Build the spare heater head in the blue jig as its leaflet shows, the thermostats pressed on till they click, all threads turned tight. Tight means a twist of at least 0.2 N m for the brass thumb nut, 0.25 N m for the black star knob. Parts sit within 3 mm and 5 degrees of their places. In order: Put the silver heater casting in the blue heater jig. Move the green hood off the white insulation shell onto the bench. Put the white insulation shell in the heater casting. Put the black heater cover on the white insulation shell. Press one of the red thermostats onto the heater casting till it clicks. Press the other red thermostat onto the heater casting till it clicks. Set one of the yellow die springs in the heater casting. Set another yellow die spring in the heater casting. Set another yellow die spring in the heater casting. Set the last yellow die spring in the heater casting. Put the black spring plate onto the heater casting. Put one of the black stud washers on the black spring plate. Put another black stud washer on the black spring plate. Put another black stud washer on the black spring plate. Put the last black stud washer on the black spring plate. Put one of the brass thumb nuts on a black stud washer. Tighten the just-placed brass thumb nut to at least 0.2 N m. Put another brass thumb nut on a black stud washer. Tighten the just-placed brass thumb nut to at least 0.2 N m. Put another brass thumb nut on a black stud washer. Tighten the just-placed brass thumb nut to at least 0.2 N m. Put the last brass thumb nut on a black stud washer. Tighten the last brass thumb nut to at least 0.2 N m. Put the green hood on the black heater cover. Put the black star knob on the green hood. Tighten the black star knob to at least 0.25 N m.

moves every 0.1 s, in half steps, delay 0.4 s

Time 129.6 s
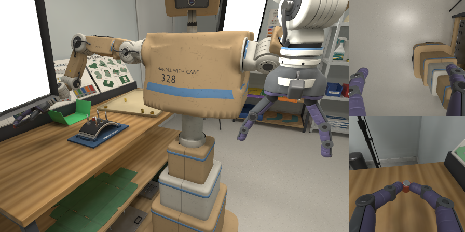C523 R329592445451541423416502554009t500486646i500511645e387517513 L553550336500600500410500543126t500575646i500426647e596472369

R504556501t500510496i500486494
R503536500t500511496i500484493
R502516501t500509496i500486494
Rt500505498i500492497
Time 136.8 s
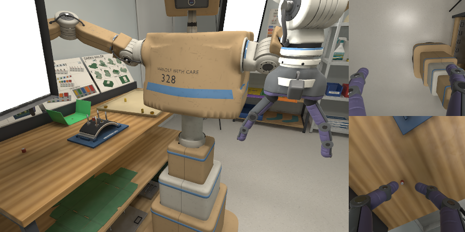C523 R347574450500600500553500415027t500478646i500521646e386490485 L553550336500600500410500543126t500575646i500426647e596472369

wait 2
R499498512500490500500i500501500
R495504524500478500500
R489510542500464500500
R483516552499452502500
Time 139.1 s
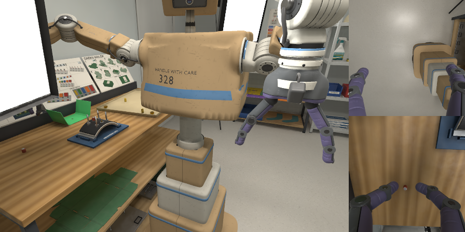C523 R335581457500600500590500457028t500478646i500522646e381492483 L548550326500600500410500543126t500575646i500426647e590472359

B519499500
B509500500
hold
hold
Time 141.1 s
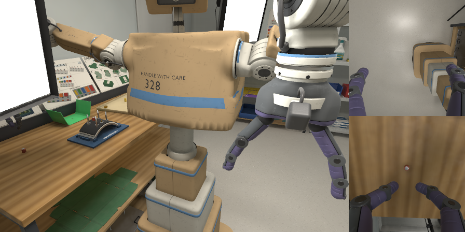C523 R328592443500600501590500457028t500478646i500522646e371498469 L540550311500600500410500543126t500575646i500426647e583472345

R502562501
R502550501
R504540501
R504526501
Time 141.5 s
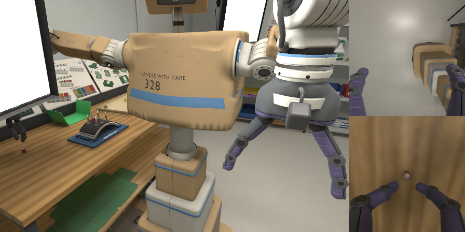C523 R328609443500600501590500457028t500478646i500522646e369506466 L540550311500600500410500543126t500575646i500426647e583472345

R503512502
R502502501
hold
hold
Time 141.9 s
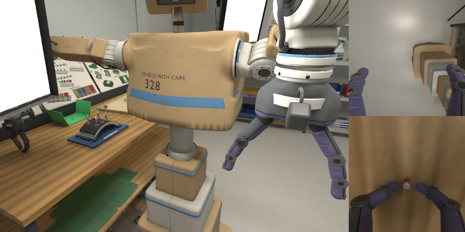C523 R328617443500600501590500457028t500478646i500522646e368511463 L540550311500600500410500543126t500575646i500426647e583472345

hold
hold
R502494501
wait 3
Rt500505500i500495500
hold
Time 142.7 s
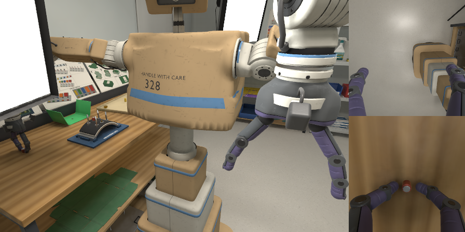C523 R328617443500600500590500457028t500478646i500522646e368511463 L540550311500600500410500543126t500575646i500426647e583472345

Rt500505500
Rt500505500i500495500
Rt500505500i500495500
Rt500505500i500495500
Rt500501499i500499499
R503496500t500506497i500492496
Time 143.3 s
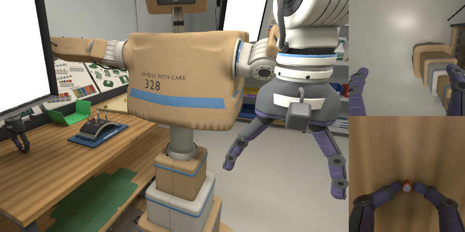C523 R328617443500600500590500457016t500484646i500517646e368511463 L540550311500600500410500543126t500575646i500426647e583472345

Rt500510495i500485493
Rt500513495i500481492
R503484502t500512495
R503464502
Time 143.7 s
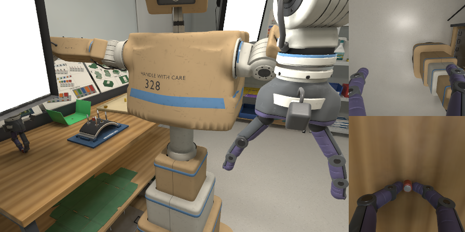C523 R328617443500600500590500457012t500486646i500515646e368511463 L540550311500600500410500543126t500575646i500426647e583472345

R503436502
R504406501
R510388497
R519384492
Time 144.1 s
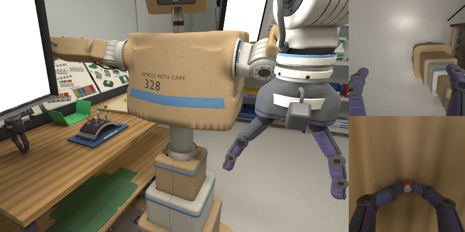C523 R328615443500600500590500457010t500487646i500514646e368510464 L540550311500600500410500543126t500575646i500426647e583472345

R539394481
R561408468
R579434457
R594458448
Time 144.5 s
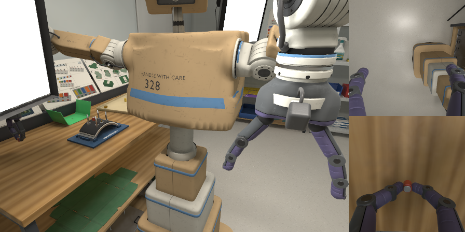C523 R328597442499600500590500457010t500487646i500514646e371499470 L540550311500600500410500543126t500575646i500426647e583472345

R602480444
R603492442500502497500
R604496440
R602496444
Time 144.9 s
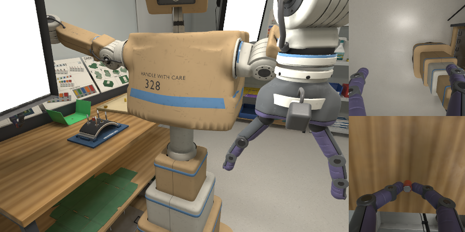C523 R341581434499600500590501457010t500487646i500514646e375491474 L540550311500600500410500543126t500575646i500426647e583472345

R590498450
R570498463
R545498476
R522498491
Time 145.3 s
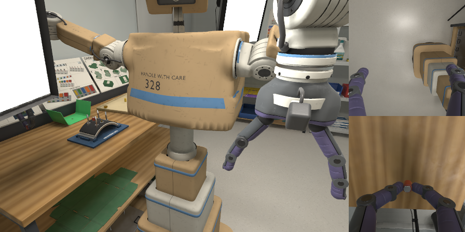C523 R361580422499600500590501456010t500487646i500514646e375488469 L540550311500600500410500543126t500575646i500426647e583472345

R508498499
hold
hold
B497500500
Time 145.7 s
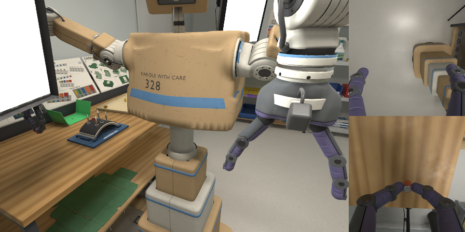C523 R373580415499600500590501456010t500487646i500514646e376485464 L540550311500600500410500543126t500575646i500426647e583472345

B489500500
R502496504 B478500500
B466500500
B455500500
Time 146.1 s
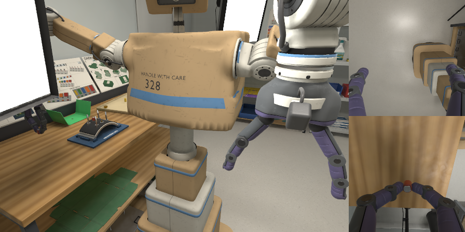C523 R374580415500600500590500456010t500487646i500514646e376486465 L540550311500600500410500543126t500575646i500426647e583472345

B445500500
B438500500
B433499500
B432499501
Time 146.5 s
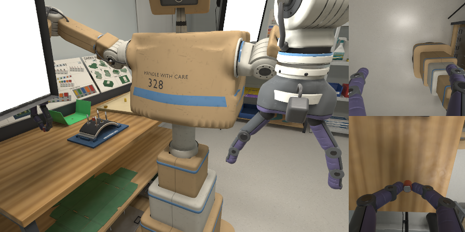C523 R378580424500600500590500456010t500487646i500514646e381486477 L544550320500600500410500543126t500575646i500426647e589472357

B430500501
B433500500
B439500500
B445500500
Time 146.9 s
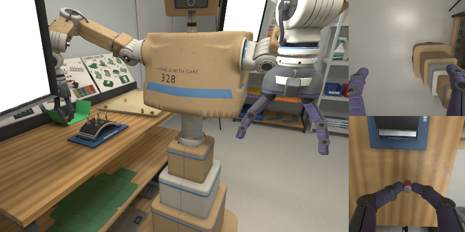C523 R389580448500600500590500456010t500487646i500514646e393486500 L556550344500600500410500543126t500575646i500426647e600472381

B454500500
B463499500
B475500500
B488500500
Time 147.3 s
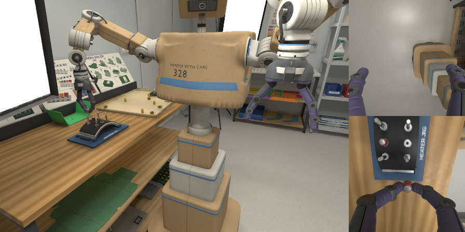C523 R401580472500600500590500457010t500487646i500514646e404486523 L567550368500600500410500543126t500575646i500426647e611472404

hold
hold
hold
hold
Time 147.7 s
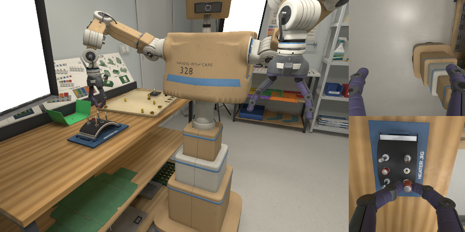C523 R406580484500600500590500456010t500487646i500514646e408486533 L573550381500600500410500543126t500575646i500426647e615472414

R502512504
R498530499 L503498502
R498550496
R500558497
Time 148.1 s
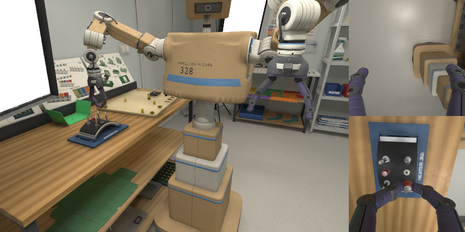C523 R406580484500600500590500456010t500487646i500514646e408486533 L573551380500600501410500543126t500575646i500426647e616472414

R500548500
R500534503
R503516502
hold
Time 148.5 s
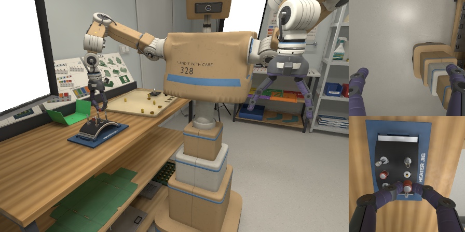C523 R405590483500600501590500456010t500487646i500514646e406490529 L573551380500600500410500543126t500575646i500426647e616472414

hold
hold
R502496501498498506500
R503498500498498513500
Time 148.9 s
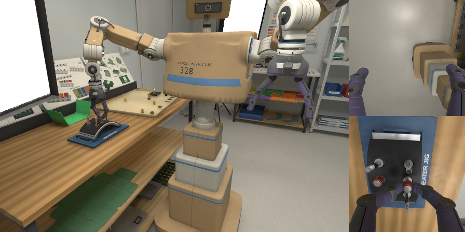C523 R405595483500600500590500456010t500487646i500514646e405492528 L573550380500600500410500543126t500575646i500426647e616472414

R504500498496500515500t500512494i500483493
R503502500
R502502501
R503504502
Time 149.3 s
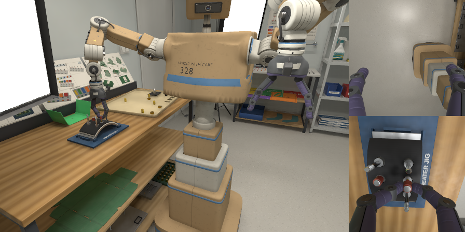C523 R405595483494600499590505457010t500487646i500514646e405492527 L573550380500600500410500543126t500575646i500426647e616472414

R502504501
R502502501
R502502501
R502502501
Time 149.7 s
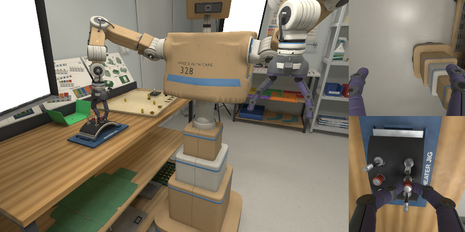C523 R406596483492600498590506457010t500487645i500514646e405492526 L573550380500600500410500543126t500575646i500426647e616472414

R502502501
R503502502
R503504502
R502504501
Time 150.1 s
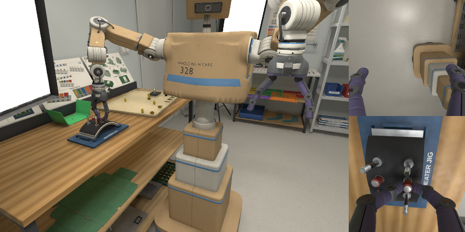C523 R405597483492600498590506457010t500487645i500514646e405492526 L573550380500600500410500543126t500575646i500426647e616472414

hold
hold
hold
hold
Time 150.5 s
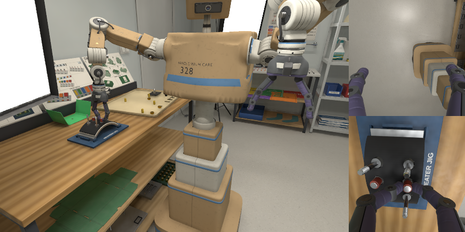C523 R405599483492600498590506457010t500487645i500514646e405493525 L573550380500600500410500543126t500575646i500426647e616472414

hold
R502498504
hold
hold
hold
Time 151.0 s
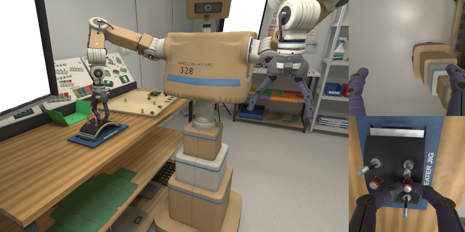C523 R405599483492600498590506457010t500487645i500514646e405493525 L573550380500600500410500543126t500575646i500426647e616472414

Rt500520490i500471486
R502498501t500530481i500458472
R502500501t500532479i500456469
R502502501
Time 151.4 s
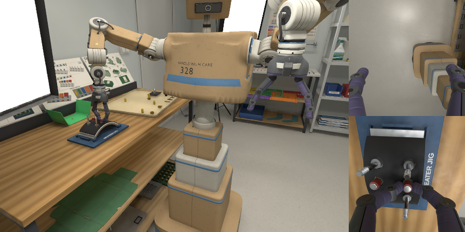C523 R405599483492600498590506457010t500487645i500514646e405493526 L573550380500600500410500543126t500575646i500426647e616472414

R503502502t500531480
R503504502
R503506502
R503506502
